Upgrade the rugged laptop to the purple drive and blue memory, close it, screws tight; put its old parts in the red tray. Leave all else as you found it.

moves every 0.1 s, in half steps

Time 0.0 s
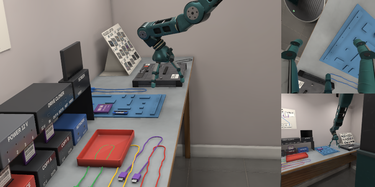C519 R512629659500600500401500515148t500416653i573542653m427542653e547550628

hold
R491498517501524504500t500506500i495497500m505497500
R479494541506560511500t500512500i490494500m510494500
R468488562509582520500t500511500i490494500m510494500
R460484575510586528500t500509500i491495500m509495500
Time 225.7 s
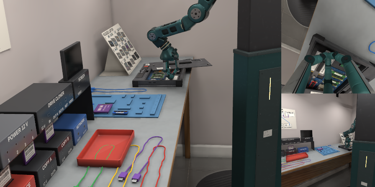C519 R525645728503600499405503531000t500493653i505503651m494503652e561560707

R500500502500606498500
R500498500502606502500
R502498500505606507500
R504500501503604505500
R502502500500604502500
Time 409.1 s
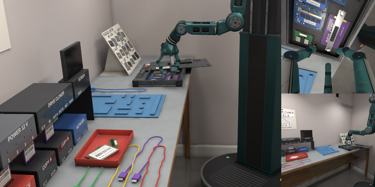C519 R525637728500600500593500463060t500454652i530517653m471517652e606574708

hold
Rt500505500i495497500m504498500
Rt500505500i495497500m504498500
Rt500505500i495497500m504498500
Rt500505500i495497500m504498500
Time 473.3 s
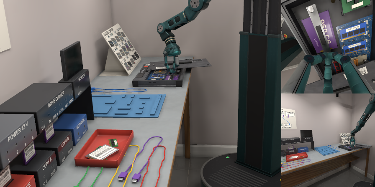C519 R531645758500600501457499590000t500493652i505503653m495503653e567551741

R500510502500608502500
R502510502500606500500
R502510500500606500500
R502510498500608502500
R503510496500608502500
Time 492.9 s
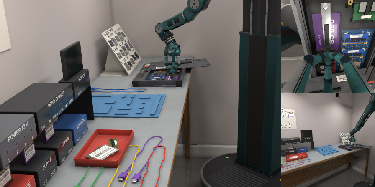C519 R531645758498600501427498568000t500493652i506503654m495503653e565551738

hold
R500510502502502502500
R500518500502508502500
R500514500500546500500
R500512498496586497500m521488485
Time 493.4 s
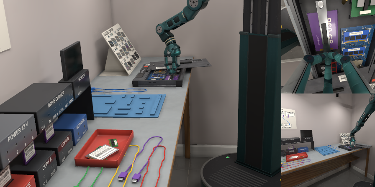C519 R530646758498600502438497578000t500493652i506504654m495503652e564550740

R500514498494604497500
R500516498496606499500i476486483m522487485
R501516496498606502500
R501518496500608502500t500517490
R499520496500608502500
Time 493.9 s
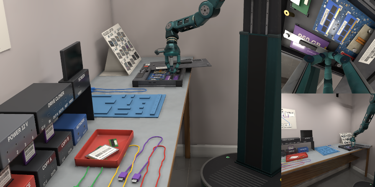C519 R531646759501600501531499595000t500492653i506503654m495503652e580562735

R499520496500608502500
R499520496500608502500
R499520494500608502500
R499520494500608500500
R499520494500606500500i477487483m521488486
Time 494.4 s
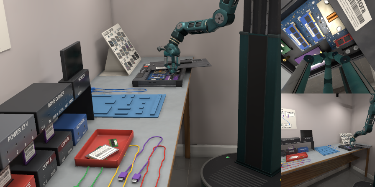C519 R531646759501600500597499524000t500493652i506503654m495503652e595570722

R499520494500596502500
R499520494500584502500
R497520493500568500500m521488486
R495518493500538500500
hold
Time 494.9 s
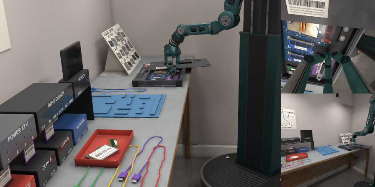C519 R531646759500600500591500458000t500493652i506503654m496502651e599572716

hold
R497500495
R497484495
R496466497
R500456498
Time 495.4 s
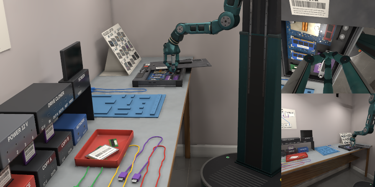C519 R530642758501600500591500458000t500493652i506503654m495503653e600573714

R504470499
hold
hold
hold
hold
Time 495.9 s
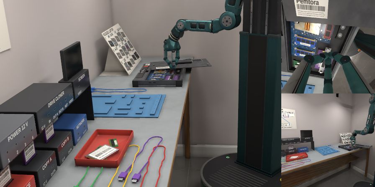C519 R531638758500600500591500458000t500493652i506503654m495503653e601573714

hold
Rt500511494i482489488m517490488
Rt500491503i501501499m498501500
Rt500457508i527516507m472516508
Rt500434503i554531503m449530505
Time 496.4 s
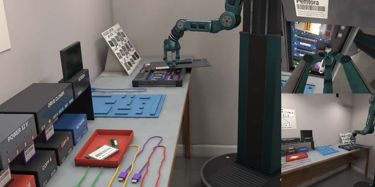C519 R531638758500600500591500458001t500489654i507504654m494504653e601573714

Rt500441499i557533500m444532501
Rt500462493i541524495m459524496
Rt500482495i524514493m473515493
Rt500492497i512507495m486508495
Rt500496499
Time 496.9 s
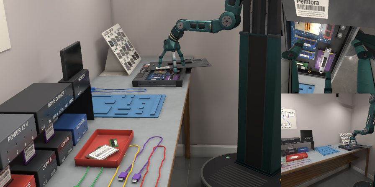C519 R531638758500600500591500458147t500417653i571541654m430541654e601573714

Rt500498499
hold
R507494523t500511500i495497500m505497500
R518484566500502500500t500513500i490494500m510494500
R527482597500504500500t500512500i490494500
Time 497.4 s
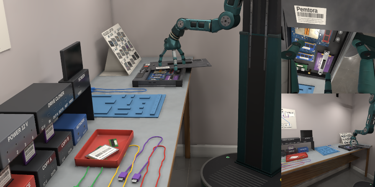C519 R532637764500600500590500457138t500424653i568539653m432539653e600572717

R534486608500506500500t500507499i491495499m509495499
R533488610500506500500t500505499i491495499m509495499
R533488610502506500500t500504500i490495500m509495500
R534486608t500505500i490494500m510494500
R534486608500504498500t500507500i489494500m511494500
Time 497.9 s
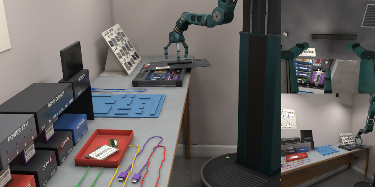C519 R542633794500600500588500453110t500434653i553531652m446531653e595568732

R525490585500504500500t500508500i490494500m510494500
R512496540t500508500i490494500m510494500
Rt500508500i489494497m510494497
R500498498502502498500t500508500i490494493m510494493
Rt500508500i490494489m510494489
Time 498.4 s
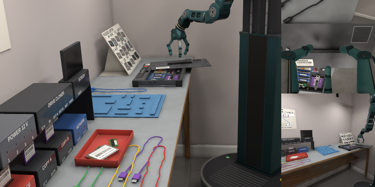C519 R545632806500600500587500451077t500446652i537521650m463522650e593564741

R498500498t500510500i489494487m511494487
Rt500512494i490494490m510494490
Rt500512490i491495495m510494495
Rt500511486i493496498m507496498
Rt500511489
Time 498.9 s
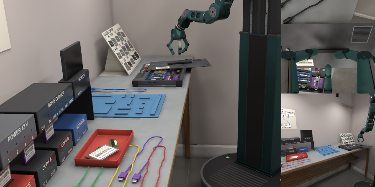C519 R545632806500600500587500451045t500462645i523514637m476514637e593564741

Rt500510494
Rt500508498
Rt500506499
Rt500494503i499499500m502499500
Rt500499500i500500501m501500500
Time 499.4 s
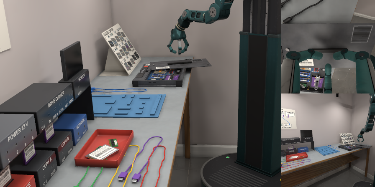C519 R545632806500600500587500451032t500474637i520512636m480512636e593564741

Rt500503499
Rt500506498i501500500
hold
R500506500e500508500
R500520500e500520500
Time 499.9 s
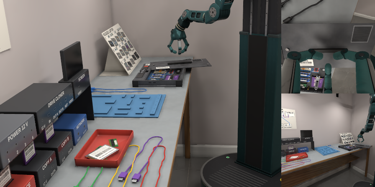C519 R545633806500600500587500451030t500477636i520512636m480511636e593564741

R500532500e500534500
R500534500e500536500
R500526500e500528500
hold
hold
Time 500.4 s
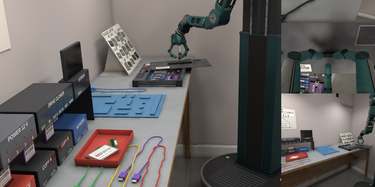C519 R545640806500600500587500451030t500477636i520512636m480511636e593572741

hold
hold
R502516498
R502532498500498502500
R500534498
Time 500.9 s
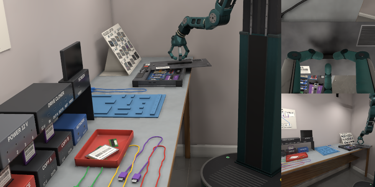C519 R545643805500600500587500451030t500477636i520512636m480511636e593571741

R500528500
R500522500
R502518500
R502510500
R500504498
